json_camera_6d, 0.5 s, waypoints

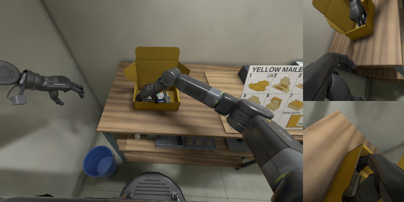R -18 8 696, 1 53 85, -100 -5 4, 65, tips 15 8 125, 24 88 126, 7 87 126, -10 43 56, -22 42 51. L -354 -9 556, -6 54 84, -83 44 -34, 66, tips 15 -6 124, 24 -87 125, 7 -87 126, -10 -40 66, -22 -39 59. Base. Head 2 50. Camera 1401, 0 -62 -79
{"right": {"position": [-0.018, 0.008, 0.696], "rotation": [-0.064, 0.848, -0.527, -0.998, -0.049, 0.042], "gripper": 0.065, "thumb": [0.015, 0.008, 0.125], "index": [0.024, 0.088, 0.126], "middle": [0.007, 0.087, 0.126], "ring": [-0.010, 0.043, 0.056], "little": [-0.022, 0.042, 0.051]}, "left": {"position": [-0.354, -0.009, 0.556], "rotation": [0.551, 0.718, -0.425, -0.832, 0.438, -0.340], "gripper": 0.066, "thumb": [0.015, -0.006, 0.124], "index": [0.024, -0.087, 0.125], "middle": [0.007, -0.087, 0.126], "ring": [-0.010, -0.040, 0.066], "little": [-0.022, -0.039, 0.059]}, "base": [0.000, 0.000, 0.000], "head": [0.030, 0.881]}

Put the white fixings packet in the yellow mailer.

{"right": {"position": [-0.018, 0.003, 0.703], "rotation": [-0.065, 0.849, -0.525, -0.998, -0.050, 0.042], "gripper": 0.051, "thumb": [0.016, 0.017, 0.125], "index": [0.023, 0.085, 0.126], "middle": [0.006, 0.080, 0.126], "ring": [-0.010, 0.042, 0.056], "little": [-0.021, 0.041, 0.051]}, "left": {"position": [-0.354, -0.009, 0.556], "rotation": [0.551, 0.718, -0.425, -0.832, 0.437, -0.340], "gripper": 0.066, "thumb": [0.016, -0.006, 0.124], "index": [0.024, -0.087, 0.125], "middle": [0.007, -0.087, 0.126], "ring": [-0.010, -0.041, 0.066], "little": [-0.021, -0.039, 0.059]}, "base": [0.000, 0.000, 0.000], "head": [0.038, 0.876]}
